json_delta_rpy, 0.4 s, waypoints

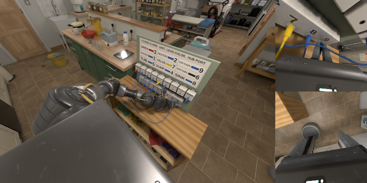R 390 -383 442, 0 0 -100, 0 -100 0, 110. L 634 218 93, 79 -27 -56, 6 -86 50, 11. Base. Head 48 47. Camera 102 59 745, 46 51 -73, 74 -67 0

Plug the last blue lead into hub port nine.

{"right": {"position": {"x": 1.1, "y": 0.1, "z": -0.4}}, "left": {"position": {"x": 16.2, "y": 2.0, "z": 0.9}, "rotation": {"roll": 0.2, "pitch": -0.3, "yaw": 0.3}, "grip": 0.05}, "head": {"pan": -0.2, "tilt": 0.0}}
